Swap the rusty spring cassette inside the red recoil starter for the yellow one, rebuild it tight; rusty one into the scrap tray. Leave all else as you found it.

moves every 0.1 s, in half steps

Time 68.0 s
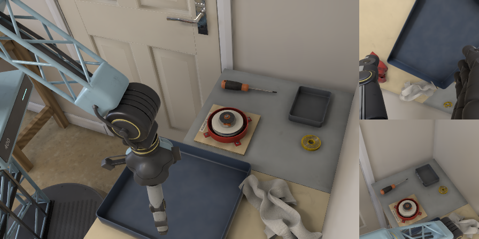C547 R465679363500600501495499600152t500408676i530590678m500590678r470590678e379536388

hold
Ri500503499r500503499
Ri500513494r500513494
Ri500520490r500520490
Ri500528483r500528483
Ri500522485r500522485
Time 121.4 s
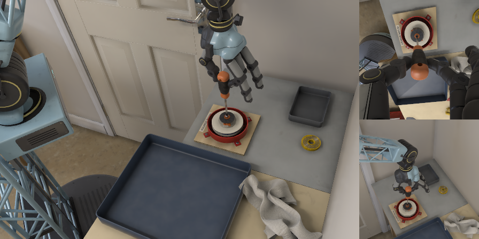C547 R510668444500600500584500446025t500475676i530595676m500523678r470595676e415533455

R514504503500406500500
R515504507500406500500
R513504507500406500500
R511504508500406502500
R508504512500406502500e509504483
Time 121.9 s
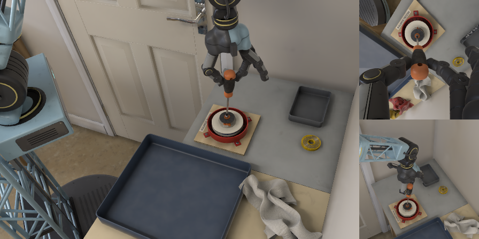C547 R513668445500600499596501529025t500475676i530595676m500523678r470595676e418533448

R508504514500406500500e507502485
R505504515500406500500
R503504515500404500500
R501504514500404500500
R497504514500406500500
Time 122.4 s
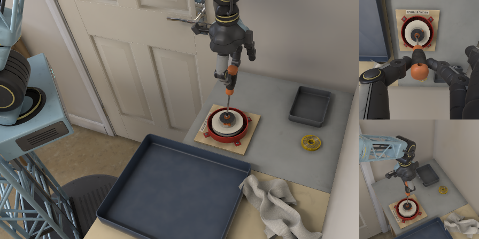C547 R514668449501600499539501592025t500475676i530595676m500523678r470595676e419533443

R493504513500406500500
R493504515500406502500
R492504513500406502500
R490504510500406500500
R486504508500406500500
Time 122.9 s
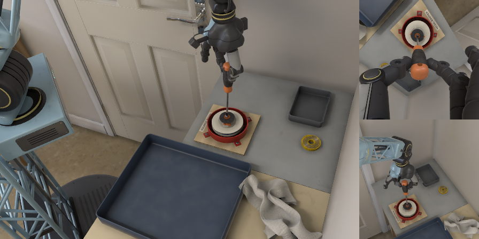C547 R512668452501600500455501590025t500475676i530595676m500523678r470595676e418532437

R487504506500406500500
R487504506500408502500
R487504502500422502500
R490504500500442500500
R494504501500468500500
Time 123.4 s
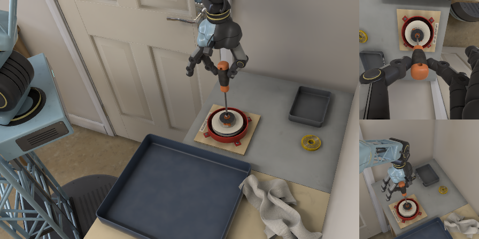C547 R509668452501600500409501542025t500475676i530595676m500523678r470595676e416532431

R498504500500488500500
hold
hold
R498498500
R500494500500508502500
R504490501500534500500
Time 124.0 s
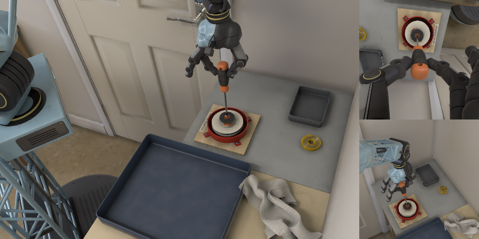C547 R509667452501600500409501541025t500475676i530595676m500523678r470595676e416532430

R510488502500562500500
R513492498500580500500
R515496497500588500500
R514498492500592498500
R510498492500594498500
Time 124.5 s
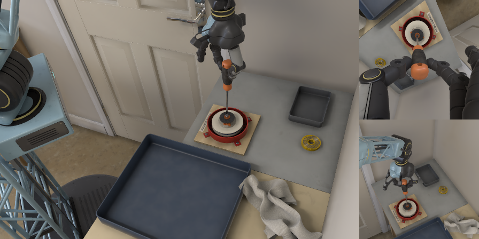C547 R512666452501600500458500591025t500475676i530595676m500523678r470595676e417532436

R508498489500594500500
R508500487500594500500
R507500487500594500500
R503500486500594500500
R501498486500594500500
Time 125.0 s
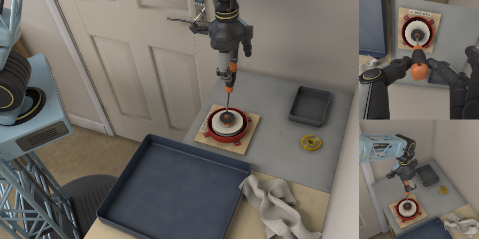C547 R514665449500600500543500590025t500475676i530595676m500523678r470595676e418532442

R499500486500594500500
R496498487500594498500
R494498489500594498500
R490498488500594500500
R490500490500594500500
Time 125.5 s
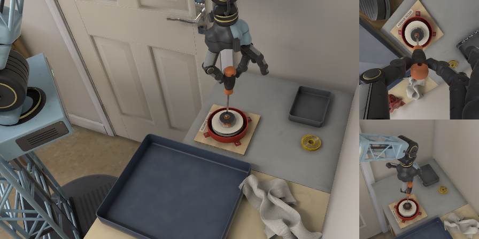C547 R513665445500600500597500524025t500475676i530595676m500523678r470595676e417532447

R489500492500594500500
R487498495500594500500
R486498497500592500500e490500533
R486498499500592500500
R485500503500590500500
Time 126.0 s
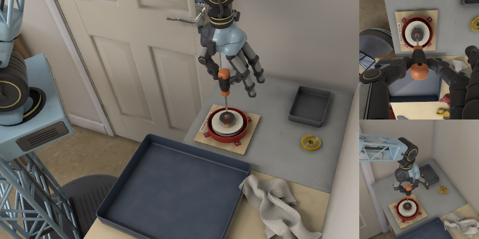C547 R510665444500600500581501441025t500475676i530595676m500523678r470595676e414532455

R487500504500590500500
R489498506500592500500
R488498508500592500500
R488500508498590500500
R492500511500590500500
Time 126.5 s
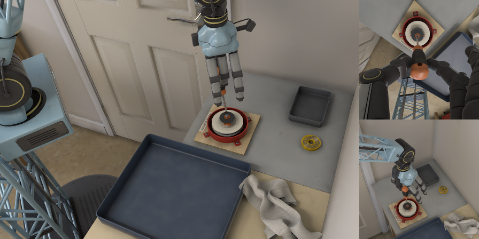C547 R506665445500600501510501400025t500475676i530595676m500523678r470595676e412532462

R495498513500590500500
R497498514500584500500
R498498512500572500500
R499500508500550500500
R500500502500522500500
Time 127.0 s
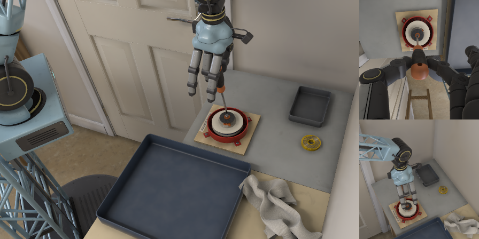C547 R506665449500600501444501417025t500475676i530595676m500523678r470595676e410534470

hold
hold
hold
R500502500500500500500
R500504500
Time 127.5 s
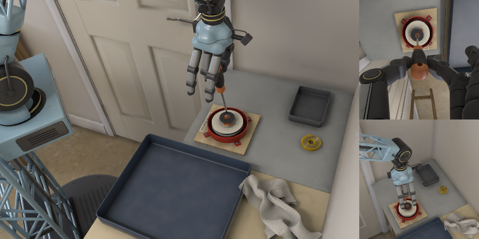C547 R506665449500600501442501419025t500475676i530595676m500523678r470595676e411534470

R500508500
R500510500
R498510498500494500500
R498510498500486500500
R499506494500468500500
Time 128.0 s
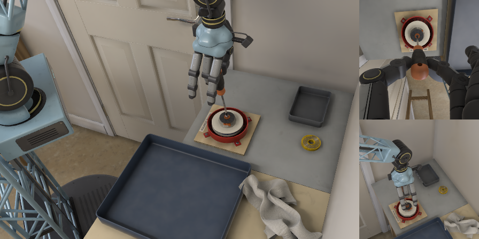C547 R505667448500600501448501414025t500475676i530595676m500523678r470595676e412534470

R501506492500448500500
R504506491500432500500
R504504489500422500500
R506504489500414500500
R508504489500408502500
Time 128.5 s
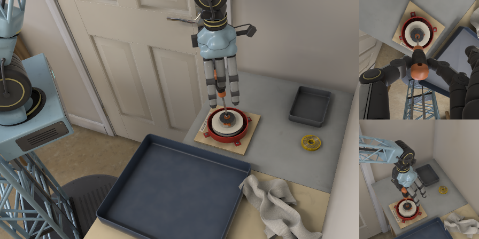C547 R507668445500600501514501401025t500475676i530595676m500523678r470595676e413533463

R510504490500406502500
R512504492500406500500
R513504494500406500500
R513504498500406500500
R514504501500406500500
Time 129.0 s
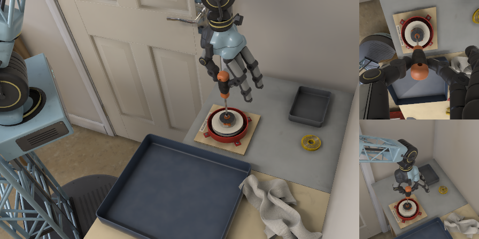C547 R510668444500600500584500446025t500475676i530595676m500523678r470595676e415533454

R514504503500406500500
R513504505500406502500
R513504507500404502500
R511504508500404500500
R508504510500406500500
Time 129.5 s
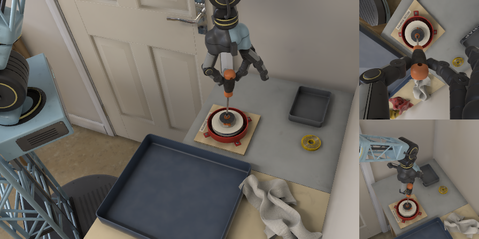C547 R513667445500600499596500530025t500475676i530595676m500523678r470595676e418533447

R508504512500406500500
R508504514500406500500
R504504513500406500500
R499504514500406502500
R497504516500406502500
